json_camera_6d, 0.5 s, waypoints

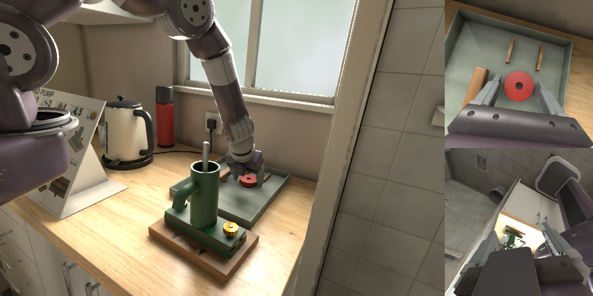R -213 56 -35, 20 73 65, -97 22 5, 94. L 82 97 744, 19 66 72, 88 21 -43, 72. Base. Camera 375, 6 -94 -35
{"right": {"position": [-0.213, 0.056, -0.035], "rotation": [0.108, 0.644, -0.758, -0.974, 0.223, 0.051], "gripper": 0.094}, "left": {"position": [0.082, 0.097, 0.744], "rotation": [0.432, -0.721, 0.542, 0.880, 0.208, -0.427], "gripper": 0.072}, "base": [0.000, 0.000, 0.000]}

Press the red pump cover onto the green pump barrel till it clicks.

{"right": {"position": [-0.213, 0.056, -0.035], "rotation": [0.108, 0.644, -0.757, -0.973, 0.223, 0.051], "gripper": 0.094}, "left": {"position": [0.083, 0.092, 0.742], "rotation": [0.433, -0.720, 0.543, 0.880, 0.209, -0.426], "gripper": 0.048}, "base": [0.000, 0.000, 0.000]}
